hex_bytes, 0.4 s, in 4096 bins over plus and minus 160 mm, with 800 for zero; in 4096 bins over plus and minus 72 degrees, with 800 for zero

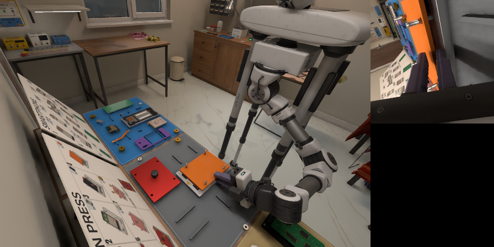R 153 521 372, -61 44 66, 30 90 -32, 13. Base. Camera 556, 4 61 79, 100 -7 0

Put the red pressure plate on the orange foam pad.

801852741800800800E0D800800800
